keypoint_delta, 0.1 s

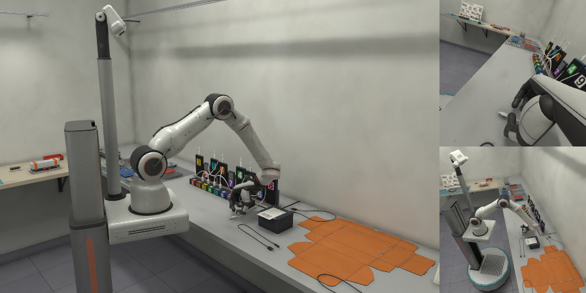R 74 730 1609, -28 95 -17, -51 0 86, 4, tips 24 49 154, 25 86 157, 9 62 105, -14 57 93, -30 55 85. Base. Camera 1538, 0 24 97, 100 1 0

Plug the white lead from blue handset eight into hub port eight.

R499506500499500504503500496t500501500i500500500m500500500r500500499l500500500 B500500500
